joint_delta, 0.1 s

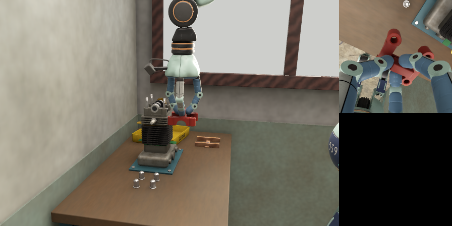R joints 2 31 98 -1 46 99, 506 -18 214, -1 -1 -100, -17 -98 2, 11, tips 0 -11 146, 12 7 146, -13 8 146. Torso joints 299. Base. Camera 520 792 411, 2 -97 -25, -100 -3 1

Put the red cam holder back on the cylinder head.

R522482454502566476489t500506497i489495495m511495495 B500500500
